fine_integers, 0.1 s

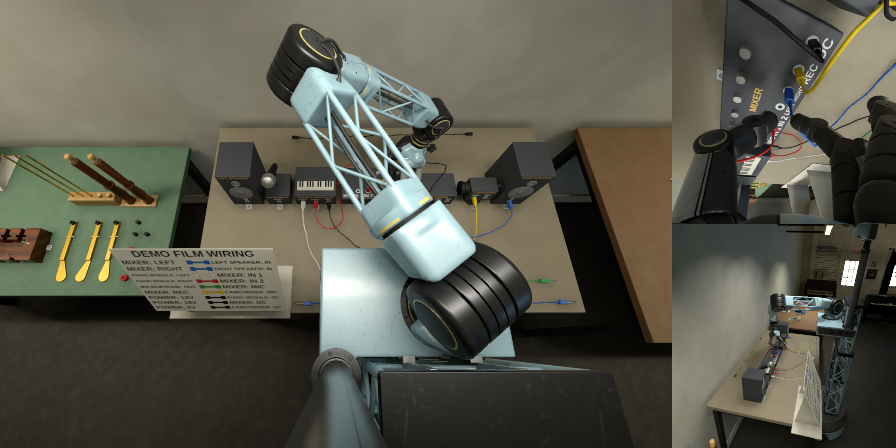R 560 -8 134, -17 28 -95, -94 -32 7, 15, tips 0 -20 175, 30 105 171, 0 18 177, -30 104 172. Base. Head 0 69. Camera -4 203 1106, 36 0 -93, 0 -100 0
55969,-821,13366,-24136,17438,4581,1454,0,-1972,17474,3034,10501,17145,0,1811,17664,-3034,10437,17175,0,0,0,3,11998

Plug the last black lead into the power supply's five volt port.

57969,1761,15874,-24157,17418,4636,1890,0,-2237,17554,3034,12015,16047,0,2004,17757,-3034,12052,16077,5,0,3,4,11980
